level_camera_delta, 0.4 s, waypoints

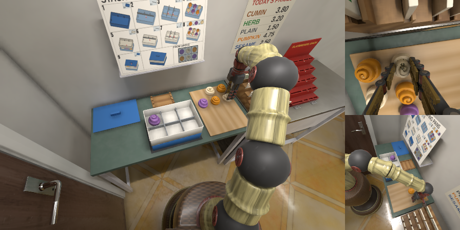R 370 715 661, 2 100 -7, 20 -7 -98, 36. Base. Camera 771, 0 82 57, 100 0 0

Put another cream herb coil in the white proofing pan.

R488441493500503500498 B500500500
